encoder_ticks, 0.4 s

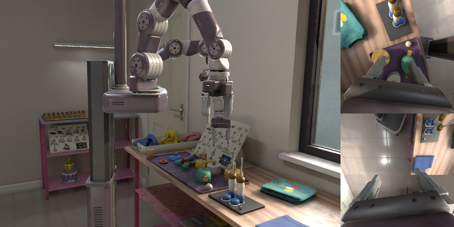R joints 41 11 22 115 0 31 14, 303 -396 441, 0 0 -100, 81 58 0, 94. L joints -1 57 19 94 59 21 30, 437 114 229, -1 -30 -95, -100 7 -1, 63. Torso joints 987. Base. Camera 92 -1397 606, 5 99 -15, 100 -5 1
2509,2177,2302,3359,2048,2403,2204,94,2036,2693,2266,3114,2722,2281,2385,63,987,0,0,2048

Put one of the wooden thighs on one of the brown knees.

2509,2177,2302,3359,2047,2403,2205,94,2211,2780,2225,3094,2490,2214,2411,63,987,0,0,2048
